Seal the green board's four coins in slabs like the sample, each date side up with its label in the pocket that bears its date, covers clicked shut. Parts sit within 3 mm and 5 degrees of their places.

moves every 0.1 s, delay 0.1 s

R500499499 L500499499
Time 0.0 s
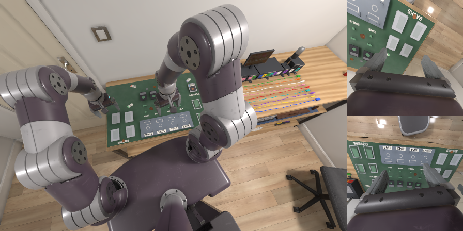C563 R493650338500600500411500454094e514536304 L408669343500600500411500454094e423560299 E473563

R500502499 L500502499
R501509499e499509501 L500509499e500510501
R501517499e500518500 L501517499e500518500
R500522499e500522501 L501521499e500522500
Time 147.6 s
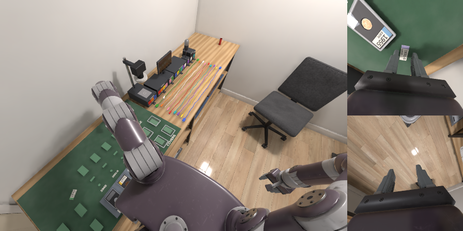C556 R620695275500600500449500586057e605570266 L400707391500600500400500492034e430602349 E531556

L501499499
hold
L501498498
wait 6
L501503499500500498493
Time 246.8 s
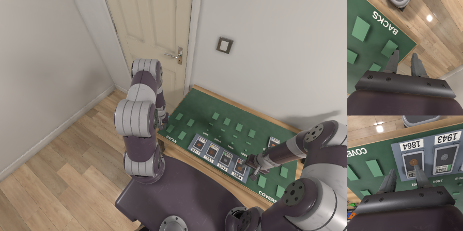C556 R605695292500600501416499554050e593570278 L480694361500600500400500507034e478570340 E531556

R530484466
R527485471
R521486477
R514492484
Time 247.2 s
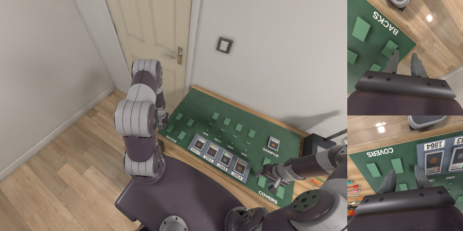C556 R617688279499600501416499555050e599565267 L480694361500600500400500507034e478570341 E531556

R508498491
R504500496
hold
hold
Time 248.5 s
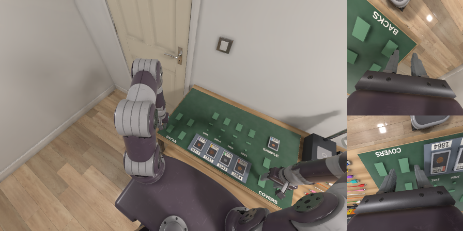C556 R618688277500600500416500555050e600565265 L480694361500600500400500507034e478570341 E531556

done
